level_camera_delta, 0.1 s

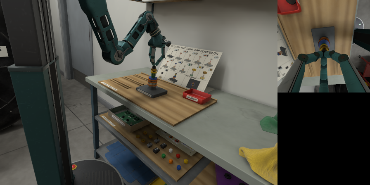R 106 202 944, 0 100 0, -100 0 -10, 4, tips 0 -11 152, 9 5 152, -9 5 152. Base. Camera 398, 2 38 92, 100 -6 0

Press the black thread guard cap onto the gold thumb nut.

R500496500500500500533t500484500i515508501m486508501 B500500500
